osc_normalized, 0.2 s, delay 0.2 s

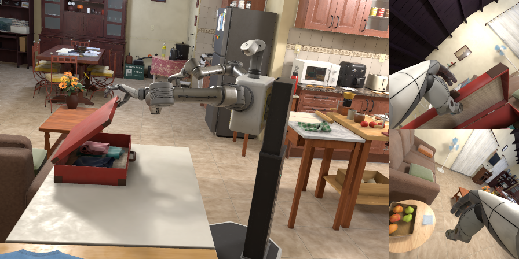R 630 -286 273, 7 -1 -100, 99 -9 7, 43, tips 14 21 134, 25 80 136, 7 80 136, -11 81 131. L 712 328 304, 66 33 -67, -60 -30 -74, 55, tips 13 -14 134, 25 -86 135, 7 -85 135, -12 -86 132. Base. Camera -295 1964 762, 30 -91 -29, -93 -34 11

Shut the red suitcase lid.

[0.000, 0.000, 0.000, 0.000, 0.000, 0.000, 0.16, 0.000, 0.000, 0.000, 0.000, 0.000, 0.000, 0.000, 0.000, 0.000, 0.000, 0.000, 0.000, -0.066, -0.034, -0.083, 0.000, 0.000, 0.000, -0.03, 0.000, 0.000, 0.000, 0.000, 0.000, 0.000, 0.000, 0.000, 0.000, 0.000, 0.000, 0.000, 0.000, 0.000, 0.000]
